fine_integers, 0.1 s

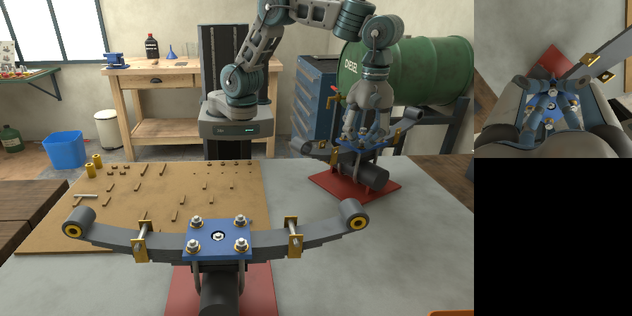R 521 371 167, 0 0 -100, -90 -43 0, 25, tips 0 -22 157, 22 0 157, 0 22 157, -22 0 158. Base. Camera 1216 36 487, -89 1 -46, 2 100 -2
52085,37139,16682,-26601,16692,46,2464,0,-2157,15695,2154,0,15719,0,2206,15747,-2197,0,15773,0,0,0

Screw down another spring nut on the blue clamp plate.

52091,37165,16754,-25913,17745,44,1564,0,-1762,15793,1757,0,15719,0,1712,15746,-1604,0,15772,-1,0,2
